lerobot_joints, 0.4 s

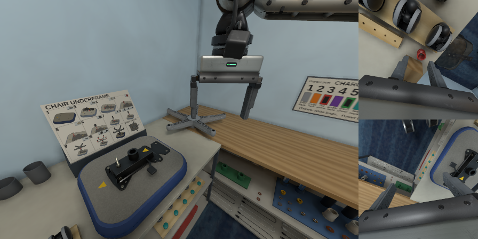R joints 134 25 -103 90 -50 97 -117, 395 -84 431, 0 0 -100, 0 100 0, 110. L joints 85 134 -106 103 -92 68 -143, 77 615 102, 2 3 -100, -93 36 0, 46. Torso joints 385. Base. Head 2 27. Camera 132 3 548, 89 3 -46, 3 -100 0
{"right_j1.pos": 134.3, "right_j2.pos": 24.9, "right_j3.pos": -102.8, "right_j4.pos": 89.8, "right_j5.pos": -50.3, "right_j6.pos": 97.5, "right_j7.pos": -117.0, "right_grip.pos": 100, "left_j1.pos": 84.5, "left_j2.pos": 134.4, "left_j3.pos": -106.3, "left_j4.pos": 102.7, "left_j5.pos": -91.7, "left_j6.pos": 67.8, "left_j7.pos": -143.1, "left_grip.pos": 42, "t1.pos": 385.4, "forward.pos": 0.0, "left.pos": 0.0, "turn_left.pos": 0.0, "pan.pos": 1.8, "tilt.pos": 27.1}

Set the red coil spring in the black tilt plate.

{"right_j1.pos": 134.3, "right_j2.pos": 24.9, "right_j3.pos": -102.8, "right_j4.pos": 89.9, "right_j5.pos": -50.3, "right_j6.pos": 97.4, "right_j7.pos": -117.0, "right_grip.pos": 100, "left_j1.pos": 85.3, "left_j2.pos": 132.1, "left_j3.pos": -108.6, "left_j4.pos": 96.7, "left_j5.pos": -89.3, "left_j6.pos": 67.6, "left_j7.pos": -154.2, "left_grip.pos": 42, "t1.pos": 385.7, "forward.pos": 0.0, "left.pos": 0.0, "turn_left.pos": 0.0, "pan.pos": 1.8, "tilt.pos": 27.1}
